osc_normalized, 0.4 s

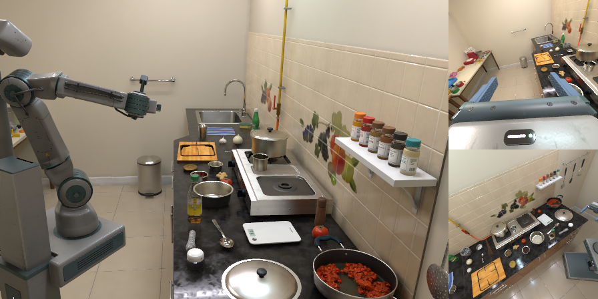R 316 -103 557, 78 59 -22, 58 -81 -12, 110. Base. Camera -774 -1065 861, 83 46 -31, 49 -87 3

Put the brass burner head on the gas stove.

[-0.001, -0.004, 0.000, 0.000, 0.000, 0.000, -1.00, -0.130, -0.009, 0.237]
